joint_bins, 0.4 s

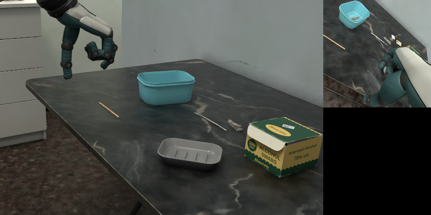R joints 51 110 126 101 -70 36, 489 -387 164, 0 1 -100, 100 0 0, 43, tips 15 4 125, 16 80 114, 6 44 74, -10 40 66, -22 39 59. Torso joints 53. Camera 161 -1144 407, 52 78 -36, 84 -54 5

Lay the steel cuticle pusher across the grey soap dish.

141 78 128 95 88 128 64 128 138 113 129 117 128 128 128 128 128 128 128 128 128 128 129
